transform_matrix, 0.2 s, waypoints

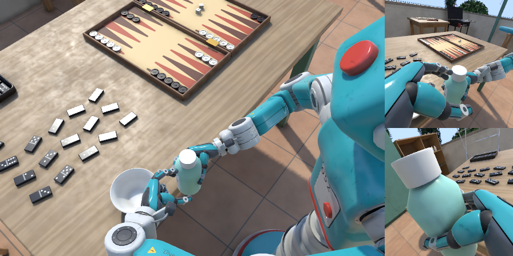R 346 -111 103, 51 80 -31, 85 -53 0, 52, tips 9 -2 82, 14 60 84, 3 58 83, -8 59 81, -18 59 72. L 362 -36 208, -79 -35 -50, -40 92 0, 48, tips 10 -2 82, 16 -60 83, 4 -60 83, -7 -26 44, -14 -25 39. Camera 366 231 772, -6 -57 -82, -100 10 0
right matrix: 0.165 0.845 0.508 0.346 0.263 -0.534 0.804 -0.111 0.951 0.001 -0.310 0.103; gripper: 0.052; thumb: 0.009 -0.002 0.082; index: 0.014 0.060 0.084; middle: 0.003 0.058 0.083; ring: -0.008 0.059 0.081; little: -0.018 0.059 0.072
left matrix: -0.458 -0.401 -0.793 0.362 -0.198 0.916 -0.349 -0.036 0.867 -0.002 -0.499 0.208; gripper: 0.048; thumb: 0.010 -0.002 0.082; index: 0.016 -0.060 0.083; middle: 0.004 -0.060 0.083; ring: -0.007 -0.026 0.044; little: -0.014 -0.025 0.039

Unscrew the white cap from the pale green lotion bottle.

right matrix: 0.161 0.859 0.486 0.325 0.265 -0.512 0.817 -0.074 0.951 -0.003 -0.310 0.102; gripper: 0.036; thumb: 0.012 0.041 0.074; index: 0.013 0.040 0.083; middle: 0.003 0.040 0.078; ring: -0.007 0.049 0.080
left matrix: -0.475 -0.303 -0.826 0.350 -0.150 0.953 -0.263 -0.046 0.867 0.000 -0.498 0.199; little: -0.014 -0.025 0.040
